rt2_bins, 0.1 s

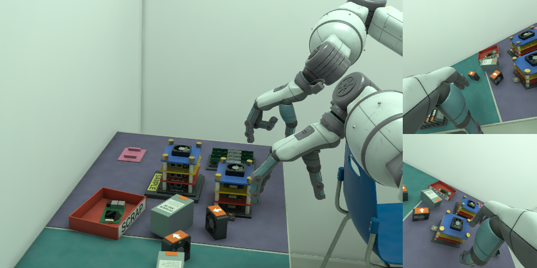R 612 -325 191, 2 -2 -100, 87 -49 3, 48, tips 21 11 153, 21 105 155, 9 54 92. L 641 -50 179, 0 0 -100, -100 0 0, 119, tips 22 14 152, 30 -130 154, 6 -130 154. Camera 1000 915 695, -15 -92 -36, -99 15 5

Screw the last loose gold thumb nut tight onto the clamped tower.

0 117 117 132 129 130 137 132 128 128 128 128 128 128 128 128 128 128 128 128 128 128 128 0 128 128 128 128 128 128 128 128 128
